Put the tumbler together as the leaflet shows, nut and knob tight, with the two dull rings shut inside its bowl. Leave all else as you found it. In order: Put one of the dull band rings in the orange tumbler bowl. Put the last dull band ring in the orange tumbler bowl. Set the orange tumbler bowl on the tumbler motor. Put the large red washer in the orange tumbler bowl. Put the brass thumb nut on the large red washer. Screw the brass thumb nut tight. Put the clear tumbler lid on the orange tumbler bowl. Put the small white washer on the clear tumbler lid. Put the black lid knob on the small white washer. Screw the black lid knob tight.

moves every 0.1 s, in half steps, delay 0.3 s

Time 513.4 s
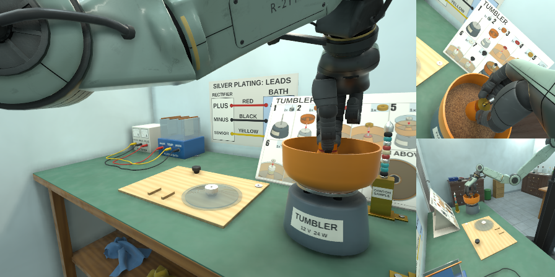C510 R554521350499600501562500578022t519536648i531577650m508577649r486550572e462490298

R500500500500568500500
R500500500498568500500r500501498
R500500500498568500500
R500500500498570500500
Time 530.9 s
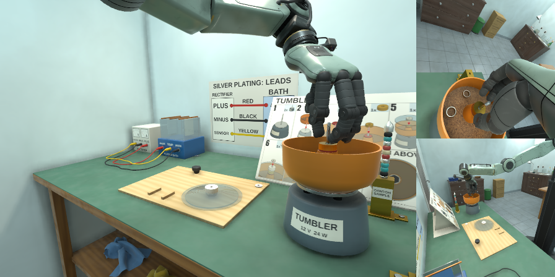C510 R555515350500600500519500402037t519528649i531584650m508584650r486548580e473458330

R493468504498458500500
R485476511498456493500
R473492518495458485500
R466504523495460476500
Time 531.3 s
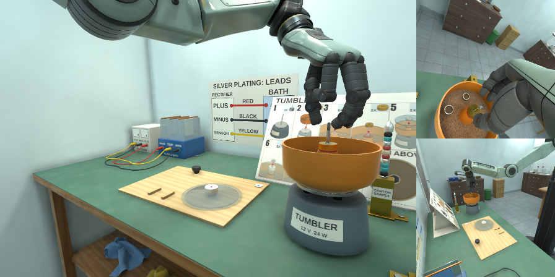C510 R554508351500600500542500409037t519528649i531584650m508584650r486548580e467469327

R461510526497462468500
R457516525498462465500
R457518525501462463500
R460518523505462462500
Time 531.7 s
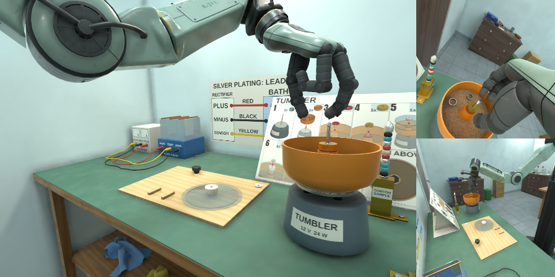C510 R549506355514599500568490427037t519528649i531584650m508584650r486548580e452486323

R460518523507460463500
R460520523511460464500
R459522525515458464500
R460526523514458468500
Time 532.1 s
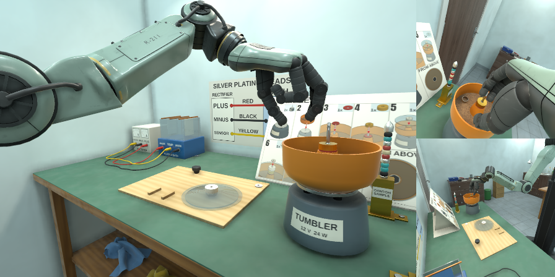C510 R541509361540591509581470449037t519528649i531584650m508584650r486548580e432503310

R459530527510454482500
R458532531505450495500
R460530530499452504500
R464530529494454509500
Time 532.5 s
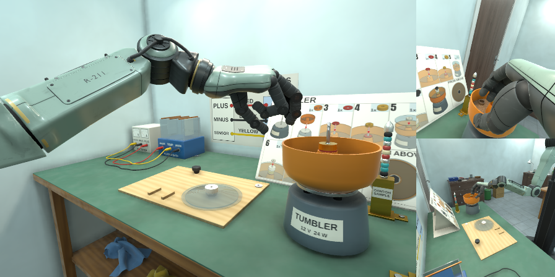C510 R532514367554578531584453473037t519528649i531584650m508584650r486548580e416511294

R466530531489454512500
R465532533485454513500
R465534535483454512500
R463538536478452513500
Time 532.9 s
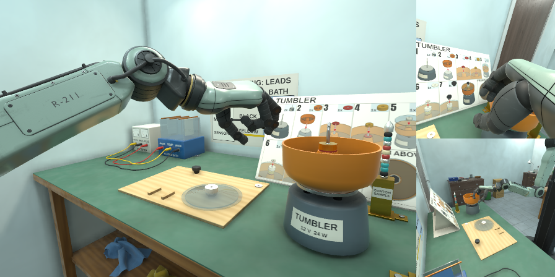C510 R523520374537581545590456506037t519528649i531584650m508584650r486548580e413512289

R463538536472452512500
R464536537469454511500
R464534539465456508500
R464534539464458506500
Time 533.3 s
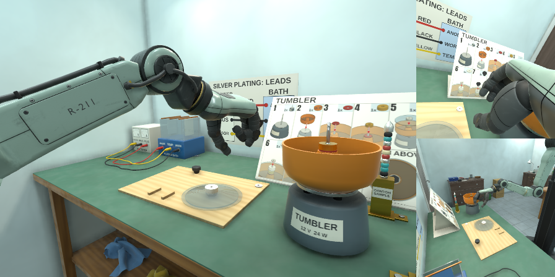C510 R513529382514591540584468544037t519528649i531584650m508584650r486548580e418511292

R465532535464462504500
R470526530467468500500
R478516522476478498500
R489508510488488499500
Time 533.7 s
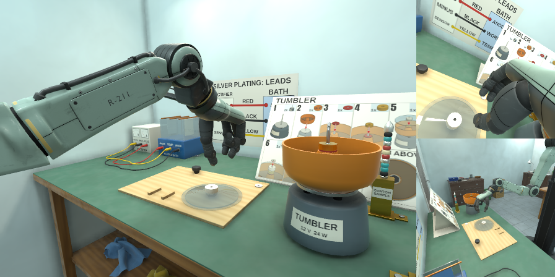C510 R505537389500599516565488575037t519528649i531584650m508584650r486548580e426507301

R495502503
R500500500500500500500
hold
R500500500
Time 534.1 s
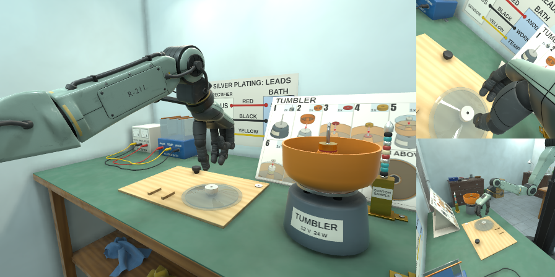C510 R501540392500600500554500584037t519528649i531584650m508584650r486548580e429505306

hold
R498510500t500497500i500502500m500503500
R498532501
R495550503i500502500
R495554503
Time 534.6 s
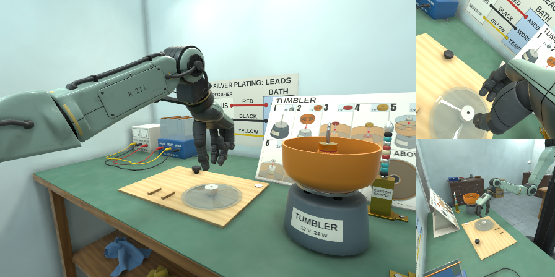C510 R501540392500600500554500584037t519528649i531584650m508584650r486548580e428505306

R497550503
R498542501
R498530500
R500520500
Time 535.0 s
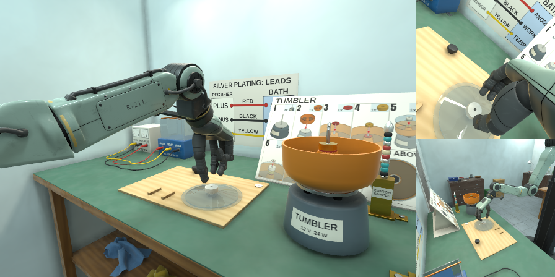C510 R500551392500600500554500584042t519526649i531586650m508587650r486548580e427506305

R500512500
R500506500
hold
hold
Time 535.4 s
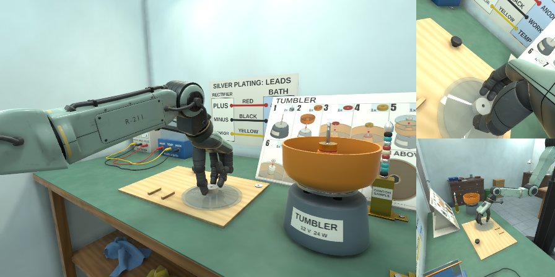C510 R500557393500600500554500584042t519525649i531586650m508587650r486548580e426507304

Rt500505500i500497500m500496500
Rt500507500i500495500m500494500
hold
Rt500502500i500495500m500494500
Rt500500499i500495500m500494499
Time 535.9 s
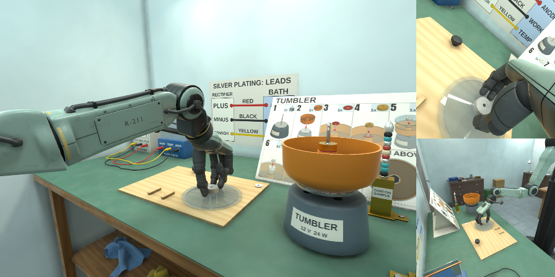C510 R500558393500600501554499584039t519528649i531585650m508586650r486548580e426507304

Ri500495500m500494499
Ri500495500m500494500
Ri499500500m500495500
Rt500503500i499499500m499500500
